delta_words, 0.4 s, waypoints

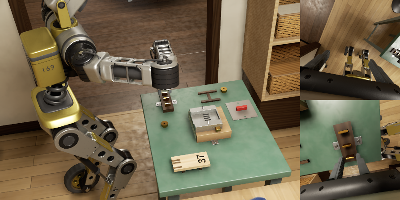R -15 1013 1260, 0 100 0, -99 0 -14, 34. L -168 737 1611, 0 100 0, 43 0 -90, 110. Camera 1873, -5 64 76, 100 7 0

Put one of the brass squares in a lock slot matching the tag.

R down 6 tipaway 0 L right 0 tipaway 0
